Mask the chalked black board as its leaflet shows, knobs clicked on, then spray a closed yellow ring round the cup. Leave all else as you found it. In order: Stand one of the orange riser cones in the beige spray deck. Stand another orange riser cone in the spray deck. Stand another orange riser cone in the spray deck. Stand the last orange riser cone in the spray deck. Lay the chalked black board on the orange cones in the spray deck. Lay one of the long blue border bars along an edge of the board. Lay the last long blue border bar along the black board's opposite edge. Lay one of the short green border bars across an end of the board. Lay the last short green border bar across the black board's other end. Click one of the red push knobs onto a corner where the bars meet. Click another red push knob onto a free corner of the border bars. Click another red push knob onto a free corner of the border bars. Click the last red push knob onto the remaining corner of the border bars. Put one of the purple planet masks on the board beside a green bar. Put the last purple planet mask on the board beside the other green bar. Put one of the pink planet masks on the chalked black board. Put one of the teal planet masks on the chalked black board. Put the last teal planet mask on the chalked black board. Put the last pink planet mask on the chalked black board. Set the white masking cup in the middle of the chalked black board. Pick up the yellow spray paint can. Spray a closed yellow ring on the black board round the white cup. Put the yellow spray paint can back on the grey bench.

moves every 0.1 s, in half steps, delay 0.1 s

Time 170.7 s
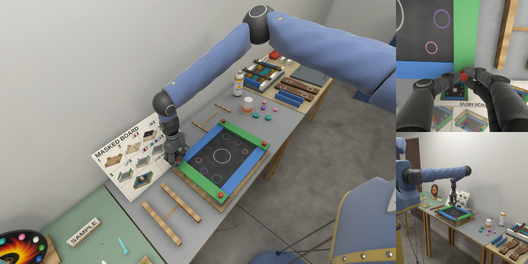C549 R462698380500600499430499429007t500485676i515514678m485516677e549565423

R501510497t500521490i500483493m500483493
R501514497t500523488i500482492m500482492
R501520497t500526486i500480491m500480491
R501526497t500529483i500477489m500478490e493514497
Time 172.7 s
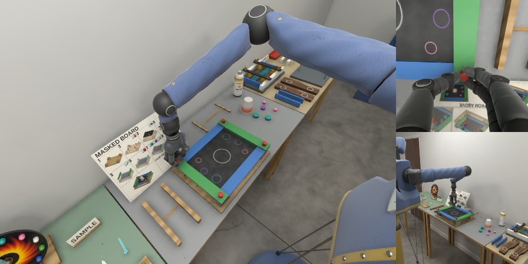C549 R462699380500600499430499429005t500485675i515513677m485514677e549565423

Rt500498500i500502500m500503500
Rt500498499i500504499m500504499
Rt500493500i500509500m500508500
Rt500491500i500511500m500509500
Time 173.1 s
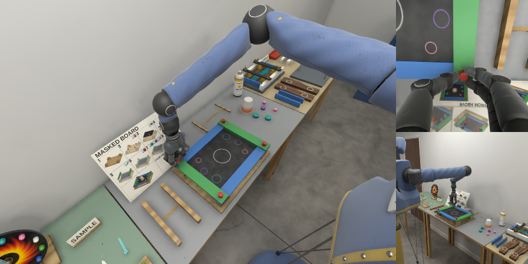C549 R462698380500600499430499429012t500482676i515516677m485517677e549565423

Rt500493501i500508501m500506501
hold
hold
R502490496
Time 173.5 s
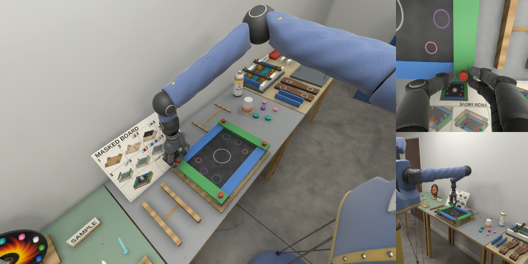C549 R462698380500600499430499429029t500474676i515525678m485525678e549565423

R502474496
R508460505500498500500
R518456517500492500500e524468513
R534460538500484500500
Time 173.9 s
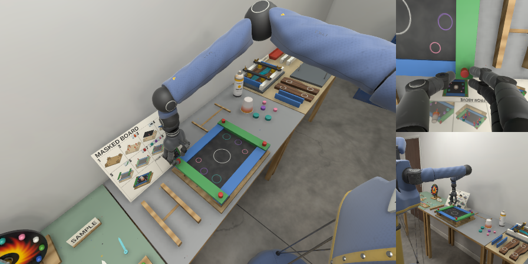C549 R463692381500600499431499428029t500474676i515525678m485525678e551562424

R553466557500476500500
R560470569500470500500
R559472574501466497500e566472532
R550472575501464497500e559468525
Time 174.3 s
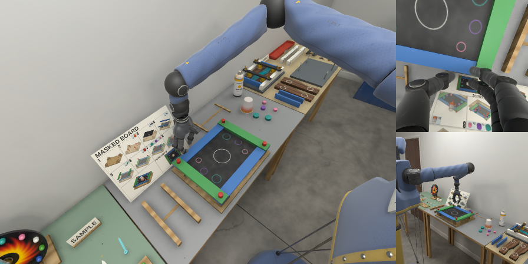C549 R474686394499600499446499416029t500474676i515525678m485525678e564555431

R538472571501464497500
R529472567502464499500
R520472565502464499500
R515474563500464500500
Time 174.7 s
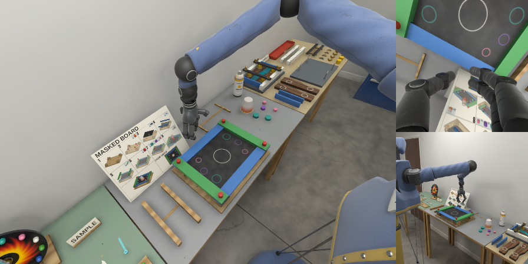C549 R482680410499600499471499404029t500474676i515525678m485525678e576549436

R508476563500464500500e515480502
R501476560502464499500
R498480555502464499500
R494490552502464499500
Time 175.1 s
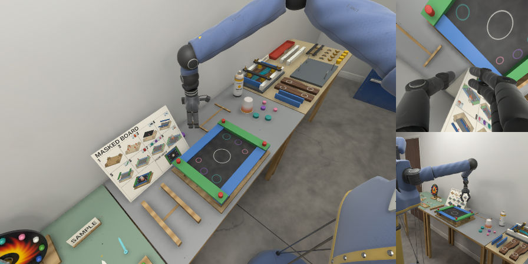C549 R483676424500600499498499400029t500474676i515525678m485525678e581544437

R488496549503464501500e498522504
R484508543502464499500e490534503
R481522537500464500500e475530497
R471536529500464500500
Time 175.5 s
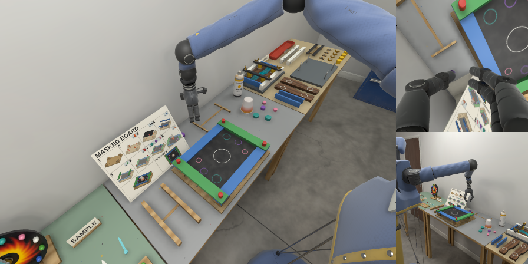C549 R481676434500600499523499403029t500474676i515525678m485525678e580546437

R460550519503464501500e453546488
R452564513503464501500e448564487
R447576509501464502500
R449574508501466502500
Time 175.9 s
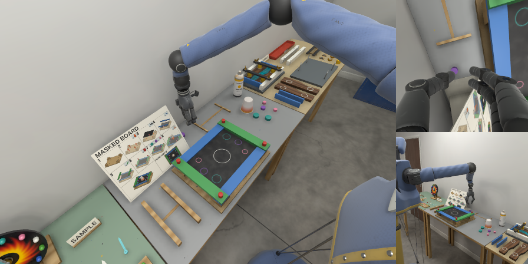C549 R471689440500600499551499414029t500474676i515525678m485525678e571554435

R454566505503470501500
R463554501503476501500e455562480
R474538499502482503500e475554489
R486522499501488502500e480536491
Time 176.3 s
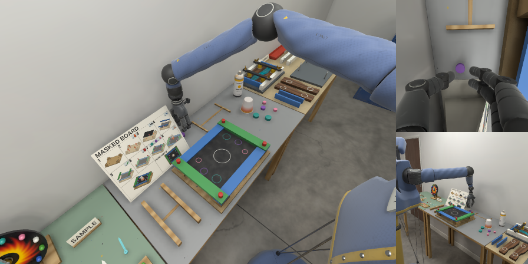C549 R462704442501600499568499427029t500474676i515525678m485525678e558566429

R493506497e484516493
hold
hold
hold
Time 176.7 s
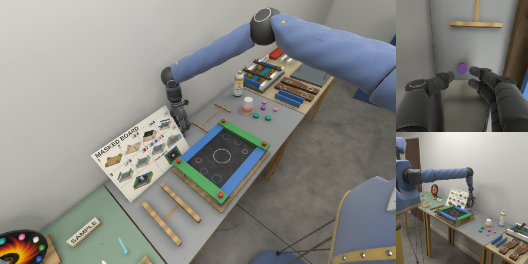C549 R460706442500600500571500430029t500474676i515525678m485525678e557569429

R499512498t500494500i500506500m500506500
R500530500499502503500
R499544498
R500548500
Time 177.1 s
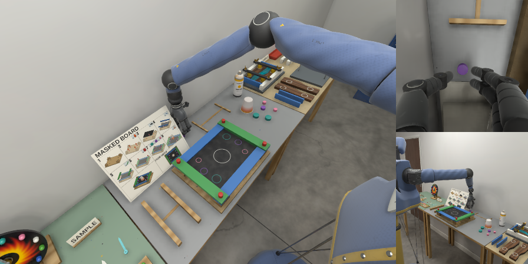C549 R460711443499600499570500429039t500469676i515530678m485530678e556571428

R501542497
R502530496
R501512497
hold
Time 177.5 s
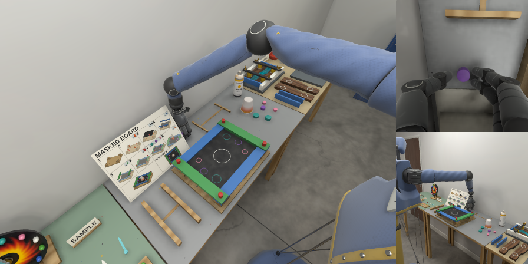C549 R460719443499600499570500429041t500468676i515531678m485531678e555578427

hold
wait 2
Rt500504500i500495500m500496500
hold
Rt500504500i500495500m500496500
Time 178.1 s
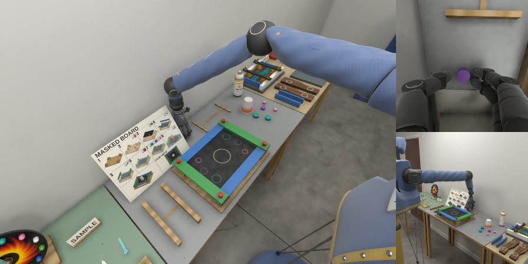C549 R460719443499600499570500429040t500468676i515531678m485531678e555578427

Rt500504500i500495500m500496500
Rt500504500i500495500m500496500
Rt500504500i500495500m500496500
Rt500504500i500495500m500496500
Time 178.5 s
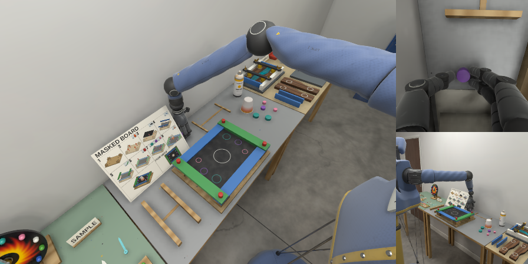C549 R460719443499600499570500429028t500474676i515524678m485526678e555578427

Rt500504500i500495500m500496500
Rt500499500i500501500m500496500
Rt500500501i500499499m500501500
Rt500506498i500495498m500497499
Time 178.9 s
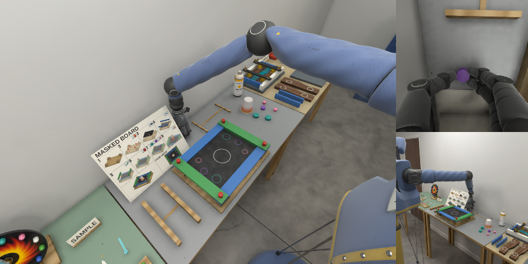C549 R460719443499600499570500429023t500476677i515522679m485522678e555578427

Rt500511496i500491497m500495498
R502486496t500511496m500493498
R504466495i500491498
R516446492
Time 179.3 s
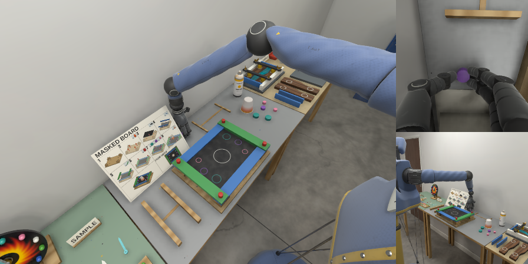C549 R460719443499600499570500429022t500477676i515521678m485522678e555578428

R535434484
R550426474500498500500t500510497i500491497m500493498e549448527
R563424464i500490497
R562432448499496498500t500512496i500489496m500491497
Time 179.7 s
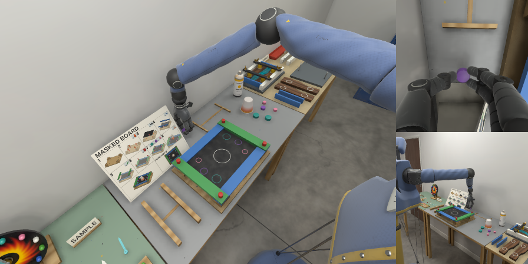C549 R467706440498600500571501429021t500477676i515521678m485521678e564568433

R555446429499496498500t500514495i500488496m500490497
R549462412499496498500
R541474401499494498500e518484506
R536484397499494498500e505490501
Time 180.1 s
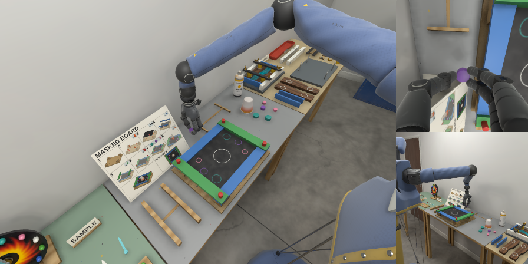C549 R479694426498600500573502431020t500478676i515520678m485521677e576560438

R532488394499494498500e496494498
R529492394
R526496393499496498500
R524500392t500512496i500490497m500492498
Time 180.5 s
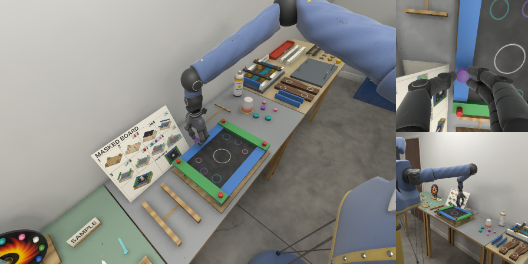C549 R486692404498600500575502434020t500478676i515520678m485521677e577557438

R521504392t500510496i500491497m500493498
R517508396t500510497m500494498e467512487
R514510407e462510483
R511508426
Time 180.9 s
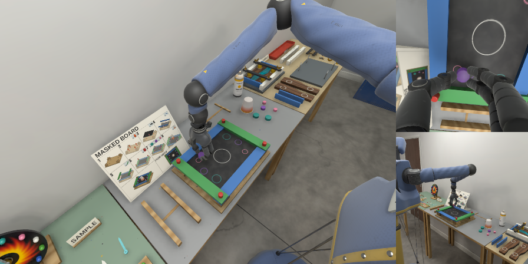C549 R491693381498600500576502435021t500477676i515520678m485521678e570559435

R508504444t500511496m500493498
R505500466
hold
R501498495498498501500t500510497
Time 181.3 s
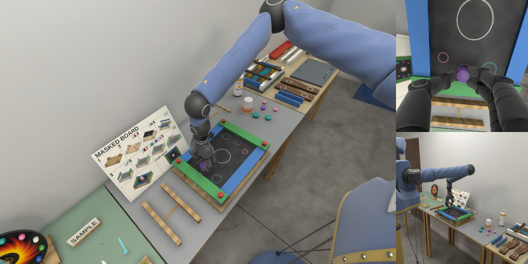C549 R492695370499600500576501435021t500477676i515520678m485521678e564560432

hold
hold
R500516496499500498500
R500534496
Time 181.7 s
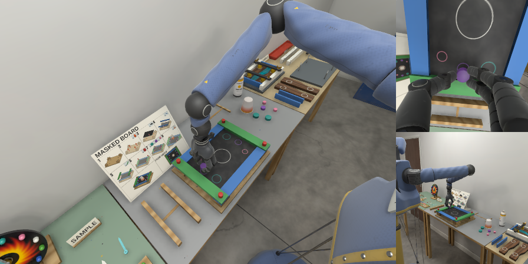C549 R493695369498600499577501436021t500477677i515520678m485521678e565560433

R501538497
R501532497
R502518499
R503504498
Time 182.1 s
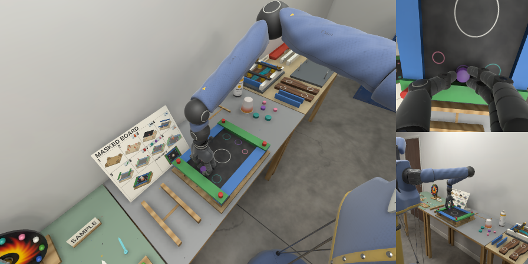C549 R492702369499600499576500436021t500477677i515520678m485521678e563566432

Rt500511496
Rt500512495i500490497m500492497
Rt500510497i500492498m500493498
Rt500503499i500497499m500498499
Rt500499500i500501500m500501500
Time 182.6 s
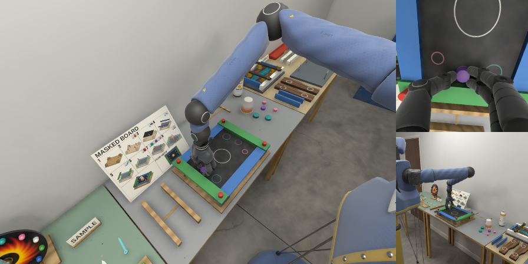C549 R492703369499600499576500436022t500477677i515521678m485521678e563567432

Rt500498500i500502500m500502500
Rt500497500i500503500m500503500
Rt500496500i500504500m500504500
Rt500492500i500508500m500508500
Rt500494500m500506500
Rt500497500
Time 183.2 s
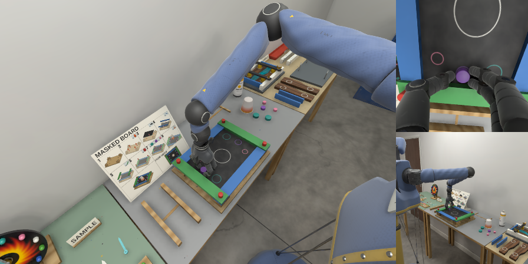C549 R493703369499600499576500436032t500472677i515526678m485526678e563567432

hold
R501494497
R501480497e503486501
R501464497e505476501
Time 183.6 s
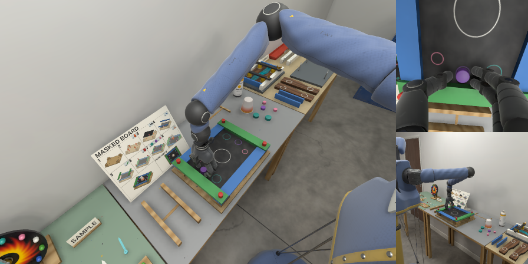C549 R493703369499600499576500436039t500468677i515530678m485530678e563566432

R507450503e519470507
R517446516e534470514
R535456539e560476527
R554474563e582484535
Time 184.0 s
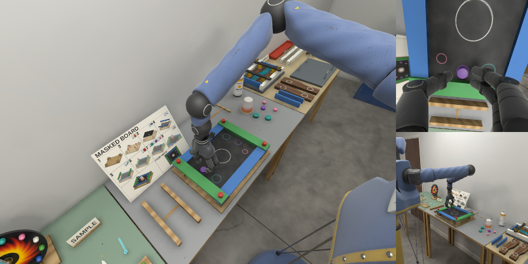C549 R494694370499600499577500436039t500468677i515530678m485530678e567560434

R567488576e595494538
R568494582e602500537
R568498582e604502533
R569498580e600502526
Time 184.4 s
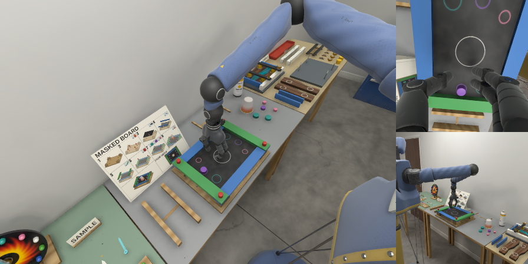C549 R507691387499600499576500436039t500468677i515530678m485530678e587557442

R571498579e602502522
R569496580e602504518
R570496581e608508517
R570496581e602508511
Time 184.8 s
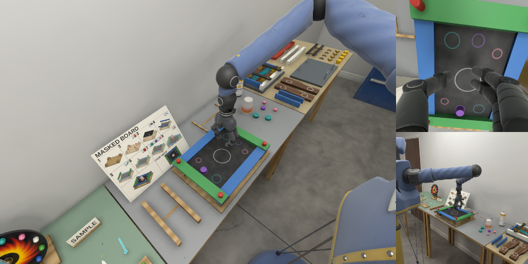C549 R521691402499600499577500436039t500468677i515530678m485530678e610557447

R571498583e599508506
R570498581e597514502
R569496580e600534500
R567496581
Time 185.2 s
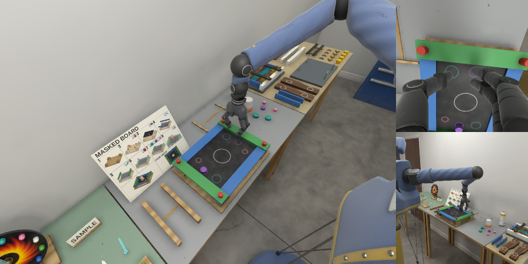C549 R538691423498600498577500436039t500468677i515530678m485530678e633559448

R572498580
R570496581
R569496580
R569496580
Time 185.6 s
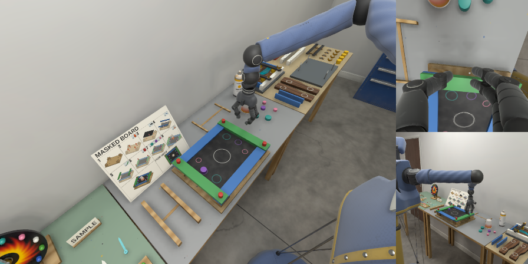C549 R553691442498600498577500436039t500468677i515530678m485530678e654564447

R570496581e559508485
R569498580e554504486
R567496581
R569496580
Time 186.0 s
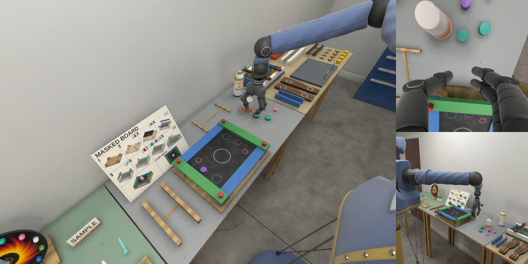C549 R568691460498600498577500436039t500468677i515530678m485530678e668566444

R571500579
R569506580
R565520577
R563534574502500499500
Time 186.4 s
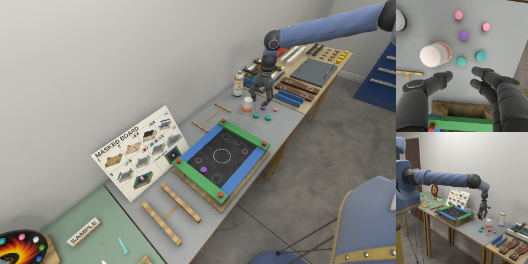C549 R583692479498600498577500436039t500468677i515530678m485530678e678569440

R553544561
R542548547502500499500
R529542532
R519530519
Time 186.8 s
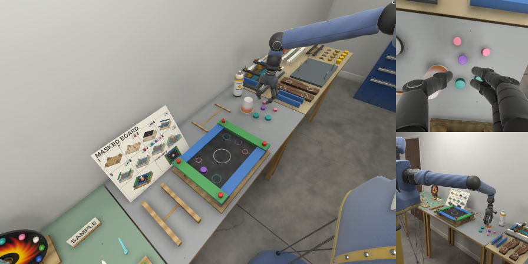C549 R594700492498600498577500436039t500468677i515530678m485530678e679572440

R510514505
hold
hold
hold
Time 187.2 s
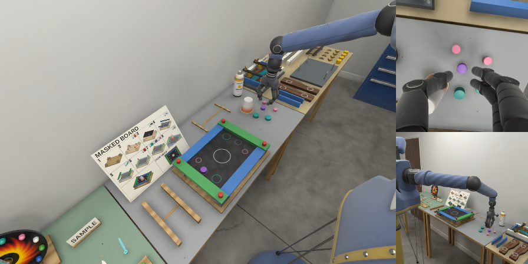C549 R598706496499600499577500436039t500468677i515530678m485530678e679573440

hold
hold
R499512498t500499500m500501500
R496530498
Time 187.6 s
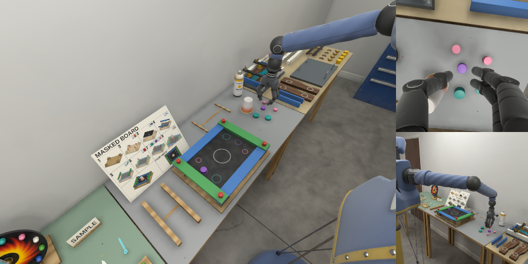C549 R598706496498600499577500436039t500468677i515530678m485530678e679573440

R496544498
R496548498500500500500
R499542498
R501530497e483522506
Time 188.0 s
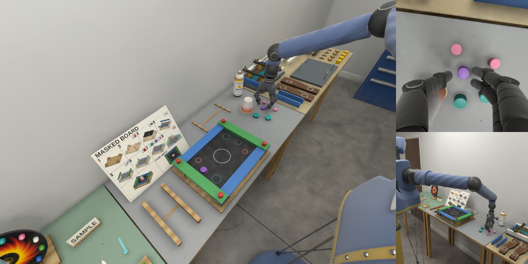C549 R597717496499600498577500436041t500468677i515530678m485531678e674575442

R501512495
hold
R501494497
hold
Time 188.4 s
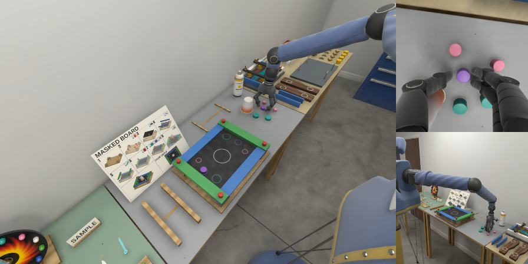C549 R597720496499600499577500436041t500468677i515530678m485531678e673577442

Rt500504500i500495500m500496500
Rt500505500i500494500
Rt500505500m500495500
Rt500505500i500494500m500496500
